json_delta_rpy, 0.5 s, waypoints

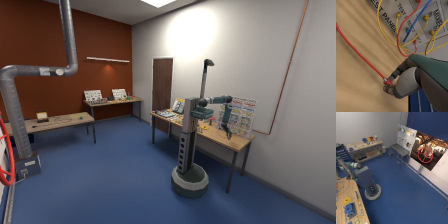R 351 352 832, 22 -11 -97, 36 93 -2, 3, tips 15 35 124, 15 61 125, 6 45 62. Base. Camera 903 -1590 1711, -64 71 -28, 73 68 5

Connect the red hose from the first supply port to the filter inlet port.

{"arm": {"position": {"x": -50.1, "y": -1.1, "z": 45.0}, "rotation": {"roll": -2.7, "pitch": 2.0, "yaw": 5.1}, "grip": 0.00, "thumb": {"thumb_x": 1.6, "thumb_y": 12.9, "thumb_z": -3.6}, "index": {"index_x": 2.1, "index_y": -12.5, "index_z": -4.0}, "middle": {"middle_x": -0.1, "middle_y": 0.1, "middle_z": -0.2}}, "base": {"forward": 0.2, "left": 0.0, "turn_left": 0.0}}
